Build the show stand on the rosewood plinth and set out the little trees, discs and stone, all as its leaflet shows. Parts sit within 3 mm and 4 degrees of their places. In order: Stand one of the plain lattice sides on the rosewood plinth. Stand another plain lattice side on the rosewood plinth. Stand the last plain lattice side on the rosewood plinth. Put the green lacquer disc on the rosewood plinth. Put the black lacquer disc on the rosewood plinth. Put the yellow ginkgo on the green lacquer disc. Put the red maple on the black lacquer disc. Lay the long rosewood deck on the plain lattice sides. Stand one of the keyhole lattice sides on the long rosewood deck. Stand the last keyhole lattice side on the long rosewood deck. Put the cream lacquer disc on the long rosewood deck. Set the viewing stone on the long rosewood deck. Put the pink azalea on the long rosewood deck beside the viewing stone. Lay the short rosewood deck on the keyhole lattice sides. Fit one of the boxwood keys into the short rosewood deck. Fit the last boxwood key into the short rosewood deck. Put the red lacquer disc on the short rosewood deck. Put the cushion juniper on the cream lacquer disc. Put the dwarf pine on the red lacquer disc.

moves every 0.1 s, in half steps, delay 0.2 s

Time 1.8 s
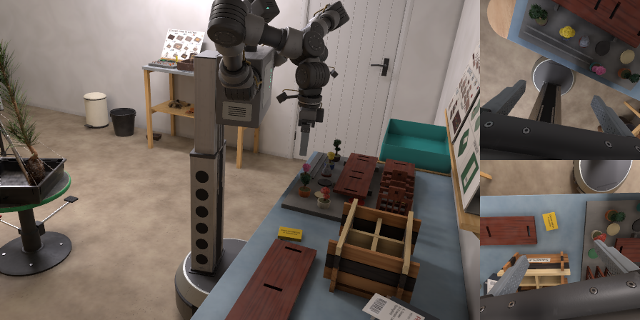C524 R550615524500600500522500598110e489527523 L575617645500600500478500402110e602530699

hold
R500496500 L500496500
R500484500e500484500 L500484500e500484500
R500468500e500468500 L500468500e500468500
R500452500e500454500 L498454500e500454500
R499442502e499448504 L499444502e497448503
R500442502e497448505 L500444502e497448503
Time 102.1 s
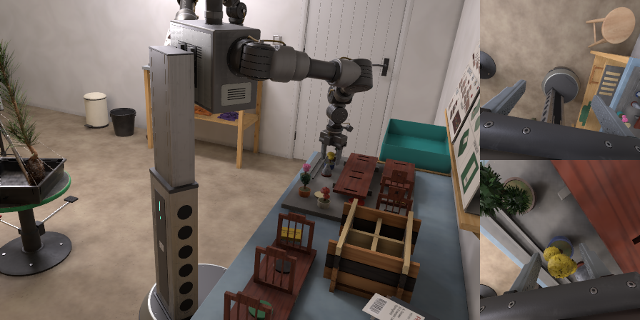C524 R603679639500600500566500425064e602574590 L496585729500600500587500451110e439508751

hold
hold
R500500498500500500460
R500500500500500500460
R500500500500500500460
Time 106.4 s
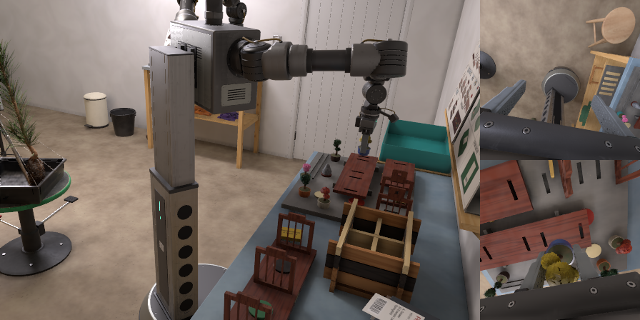C524 R618640586500600500457500410043e604548531 L496585729500600500587500451110e438509751

B500500491
B500500479
R500500498 B500500467
L503498497 B500500456
R500500494 B500500446
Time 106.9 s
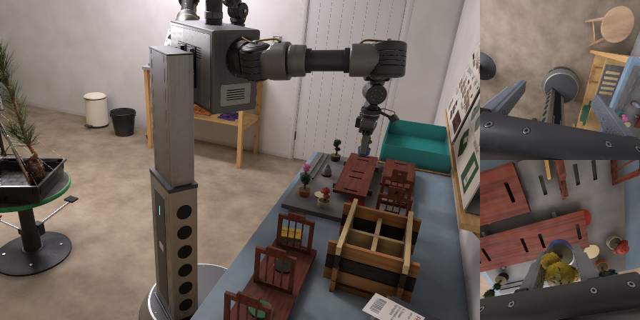C524 R617640580500600500454500411043e600548524 L501585728500600500585500448110e446509752

B500500439
L501500498 B500500431
R498500499500502500500 B500500426
B500500421
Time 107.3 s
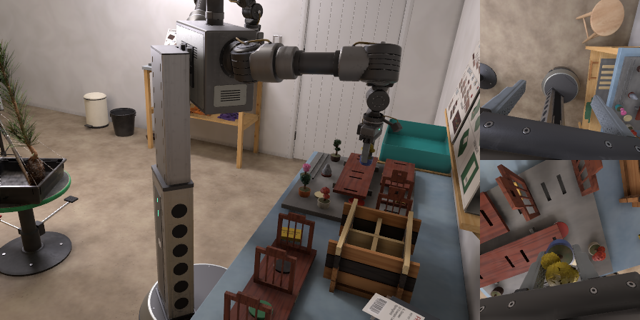C524 R610640552500600500438500421043e584548502 L523585719500600500574500433110e471508753

R500500498 B500500418
B500500416
B500500415
B500500417
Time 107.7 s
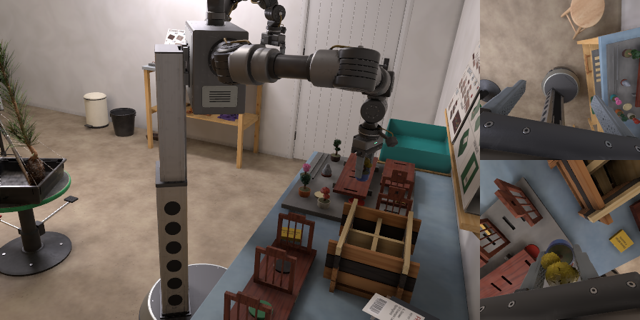C524 R596640524500600500423500436043e557549478 L545585705500600500560500420110e505508748

B500500421
B500500428
B500500433
B500500440
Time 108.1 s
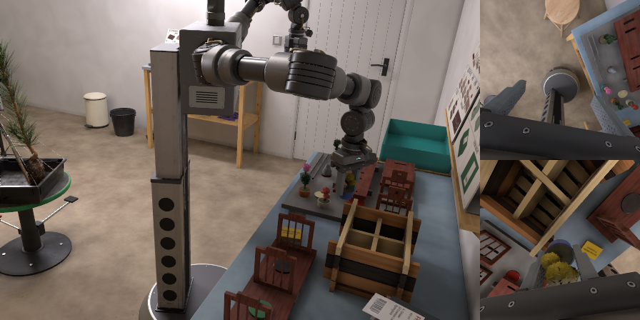C524 R574640496500600500410500455043e525549460 L565585684500600500539500408110e536508735

R500498502 B500500450
L499500502 B500500460
R501498504 B500500470
B500500482
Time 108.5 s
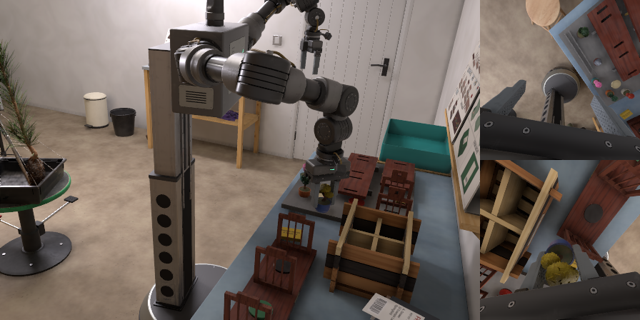C524 R553640479500600500404500472043e503549453 L577585665500600500523500403110e555508723

R503498503500498500500 L499500504
hold
hold
hold
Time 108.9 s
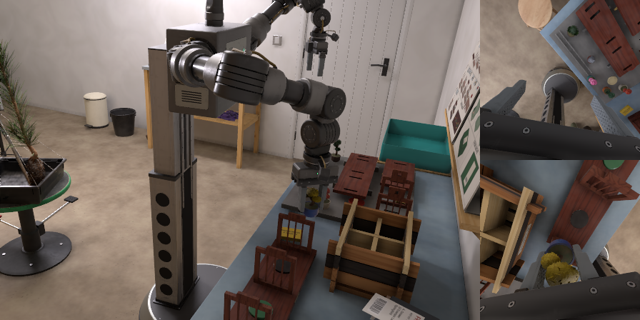C524 R549640476500600500403500474043e498549452 L579585662500600500519500402110e558509720

hold
hold
R497496495500504500500
R491494490500508500500
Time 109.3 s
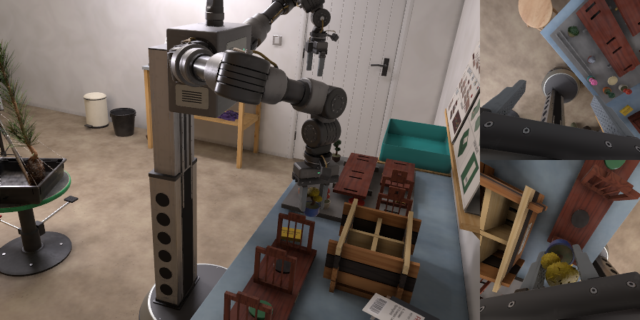C524 R549640476500600500403500474043e498549452 L579585662500600500520500402110e558509720

R483494475500518500500
R474498463500526500500
R467500451500534500500
R462500448500536500500
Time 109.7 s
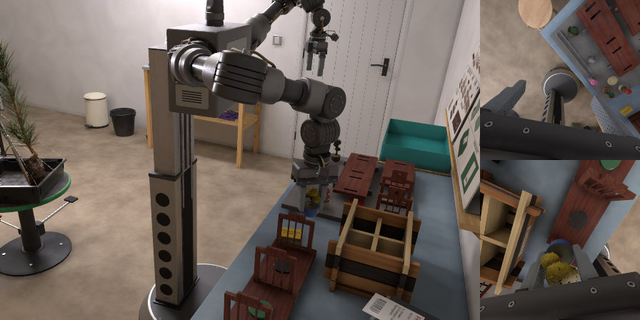C524 R547639473500600500402500482043e494549450 L579585662500600500520500402110e558509720

R461498446500538500500
R461498446500538500500
R463498445500538500500
R463500445500540500500
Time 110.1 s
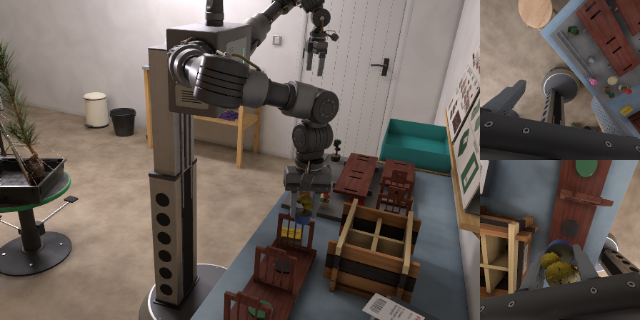C524 R539639462500600500400500510043e484550447 L579585662500600500520500402110e558509720

R463502445498540500500
R461506446498538500500
R461508446500538500500e462502495
R461510446500538500500
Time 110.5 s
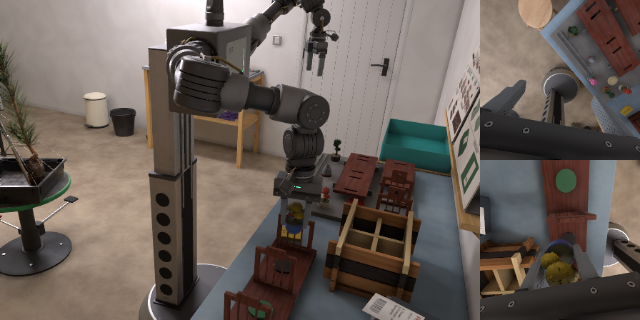C524 R532639451500600500407500536043e475552445 L579585662500600500520500402110e558509720

R461516446500538500500
R461528446500538500500
R463550445500538500500
R464572447498538500500
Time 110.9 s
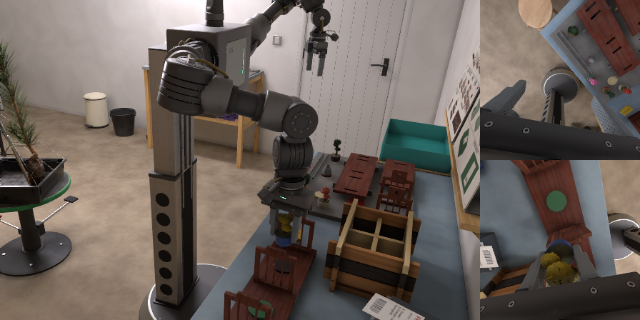C524 R524643440500600500419500558043e468554444 L579585662500600500520500402110e558509720

R470586454498532500500
R474590461500526500500
R478580471500522500500
R484564477500518498500
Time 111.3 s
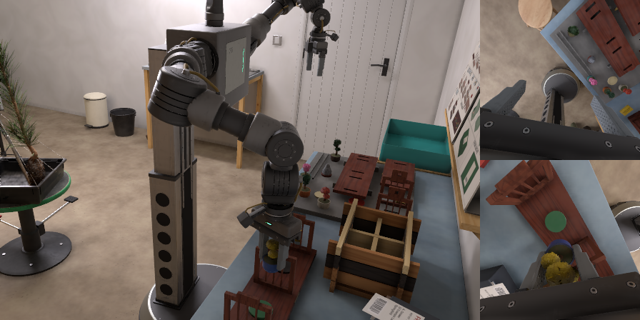C524 R519656432500600500433500574043e466560444 L579585662500600500520500402110e558509720

R490542486498512499500
R494526491
R497512497500502500500
hold
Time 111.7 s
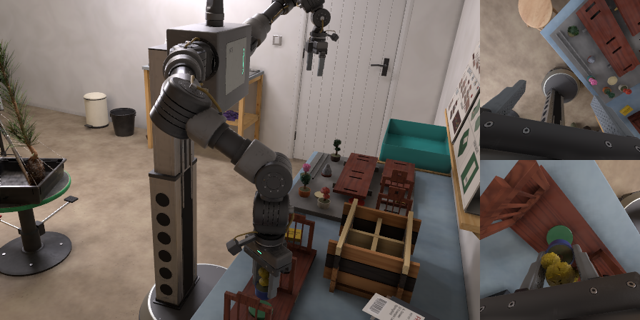C524 R516668427500600500441500581043e468564444 L579585662500600500520500402110e558509720

hold
hold
R498510500
R498522500
R498532500e513508503
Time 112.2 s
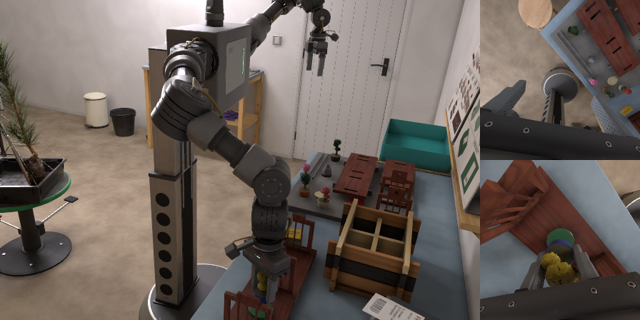C524 R515669427500600500442500581043e468565444 L579585662500600500520500402110e558509720

R498534500
R500526500500500498500
R498516500
R498506500
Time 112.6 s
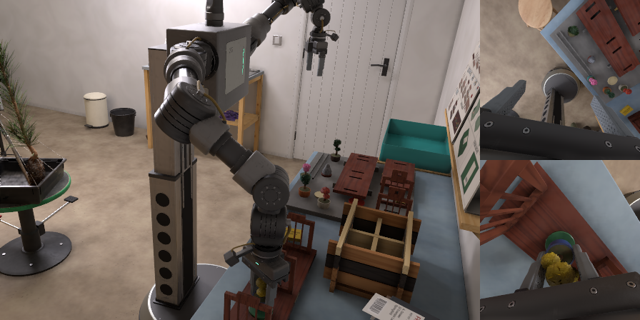C524 R515676427500600500441500581043e471567444 L579585662500600500520500402110e558509720

hold
hold
hold
R500502500500500500515
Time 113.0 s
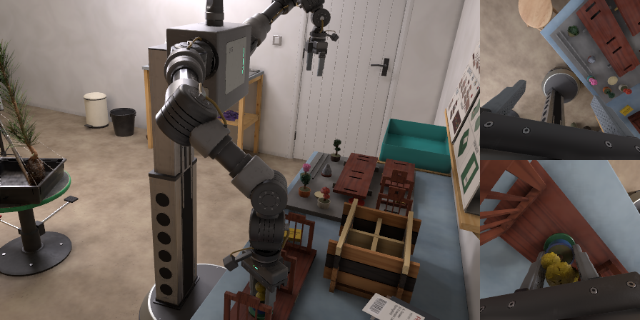C524 R515677427500600500442500581043e470568444 L579585662500600500520500402110e558509720

hold
hold
hold
hold
hold
